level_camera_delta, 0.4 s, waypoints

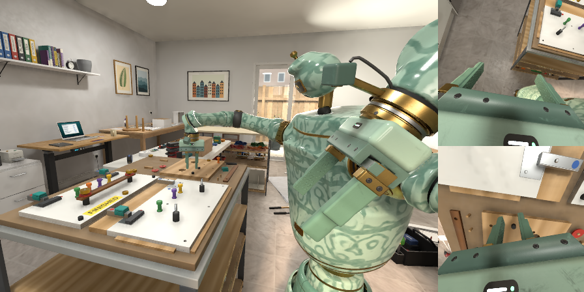R -119 285 946, 0 100 0, -99 0 -10, 29. L 118 122 256, -57 81 15, 26 1 97, 110. Base. Camera 376, 0 20 98, 100 -2 0

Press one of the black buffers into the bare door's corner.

R521514630501500500500 L500500500500500500500 B500500500
